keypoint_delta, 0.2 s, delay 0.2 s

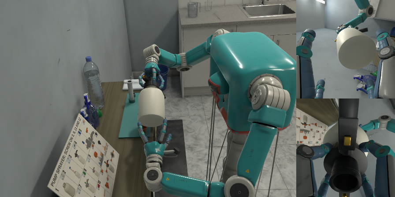R -37 664 1167, -5 41 -91, 31 -86 -41, 65, tips 0 -39 122, 39 0 122, 0 40 122, -40 0 122. L -29 725 909, 6 -27 96, 81 58 12, 126, tips 0 73 123, 73 0 123, 0 -73 123, -73 0 123. Base. Camera 981, -4 53 85, 100 8 0

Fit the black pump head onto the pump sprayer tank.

R513509499476434466528490507t500535485i452501472m498451472r548501473 L500500500t500499500i500500500m500500500r500500500 B500500500
